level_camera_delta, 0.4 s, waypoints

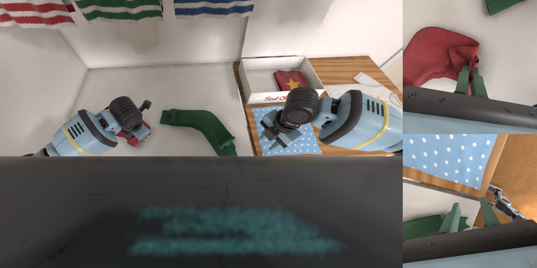R 243 514 243, 0 100 0, 54 1 -84, 40. L -258 576 304, -17 97 16, 73 23 -64, 7. Base. Head 0 62. Camera 728, 0 88 47, 100 0 0

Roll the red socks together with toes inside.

R500500500 L545490487491490489499 B500500500
